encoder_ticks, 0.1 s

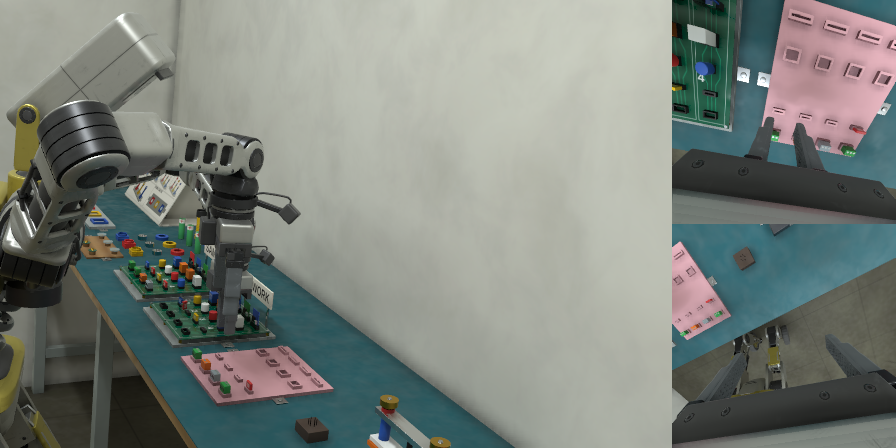R joints -14 131 34 123 -49 81 -133, 321 -243 283, 0 0 -100, 0 -100 0, 110. L joints 102 37 -112 113 -86 73 -92, 390 129 85, 0 1 -100, 24 -97 -1, 29. Torso joints 379. Base. Camera 133 -1406 695, 28 93 -24, 96 -26 12
1894,3536,2434,3445,1494,2966,530,110,3214,2468,768,3336,1066,2878,996,29,379,0,0,2048

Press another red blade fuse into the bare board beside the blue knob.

1893,3535,2432,3447,1492,2964,530,110,3190,2337,797,3246,1085,2877,1037,29,380,0,0,2048
